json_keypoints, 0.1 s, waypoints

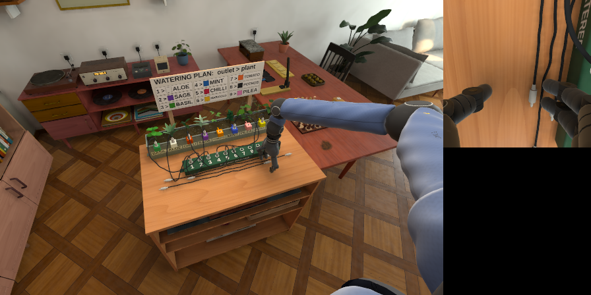R 796 -369 47, 0 -4 -100, 99 15 -1, 76, tips 0 -50 176, 15 48 178, -15 49 178. Base. Camera 137 -20 920, 68 -9 -73, -14 -99 0
{"arm": {"points": [796.4, -364.4, 166.6, 748.8, -376.2, 47.0, 843.6, -361.5, 46.3], "thumb": [0.0, -49.8, 176.2], "index": [15.2, 48.2, 178.0], "middle": [-15.2, 49.0, 178.1]}, "base": [0.0, 0.0, 0.000]}

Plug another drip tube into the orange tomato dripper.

{"arm": {"points": [796.4, -364.1, 162.3, 750.2, -376.1, 42.2, 844.8, -360.3, 42.6], "thumb": [0.0, -49.9, 176.8], "index": [15.2, 48.1, 178.1], "middle": [-15.2, 49.0, 178.2]}, "base": [0.0, -0.1, -0.001]}
